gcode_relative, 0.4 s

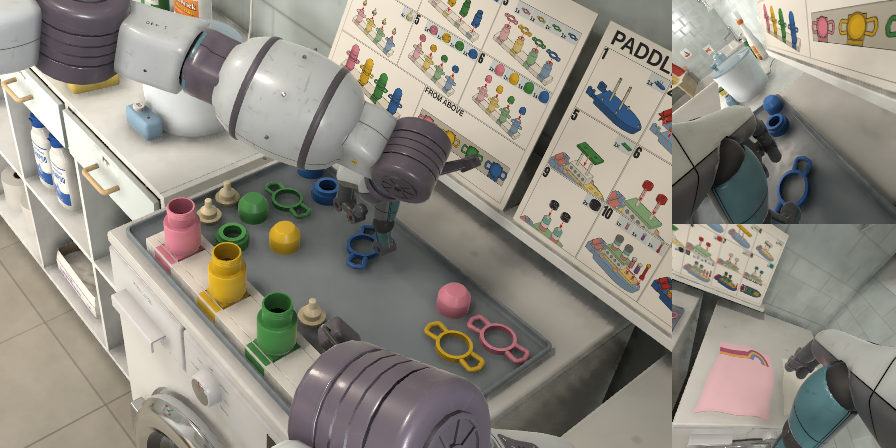R 770 -378 303, 0 0 -100, 100 0 0, 119, tips 21 -14 152, 30 130 154, 6 130 154. L 875 262 42, 1 0 -100, 26 -97 0, 37, tips 23 -19 141, 23 -98 143, 8 -54 93. Camera 531 -653 912, 23 71 -66, 96 -26 6

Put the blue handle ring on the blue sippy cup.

T1 G91 G1 X0.0 Y0.2 Z0.0
T2 G91 G1 X-0.4 Y-1.0 Z-31.0 A0.0 B0.0 C0.0 S32.4
T2 M100 (thumb) -0.1 -4.1 -0.7
T2 M100 (index) 0.0 4.4 -0.2
